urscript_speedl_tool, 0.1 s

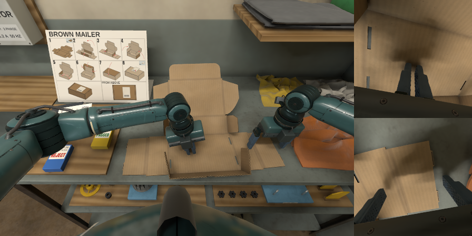R 311 486 346, -5 100 3, 100 5 6, 108. L 48 497 330, 24 97 1, 97 -24 6, 9. Base. Head 0 46. Camera 514, 0 72 70, 100 0 0

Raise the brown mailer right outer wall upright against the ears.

speedl(in_tool([-0.004, 0.000, 0.037, -0.02, -0.02, -0.01]), a=5) # right
rq_move(0) # right
speedl(in_tool([0.000, 0.000, 0.000, 0.00, 0.00, 0.00]), a=5) # left
rq_move(233) # left
set_base([0.000, 0.000, 0.00])
set_head([0.00, 0.00])
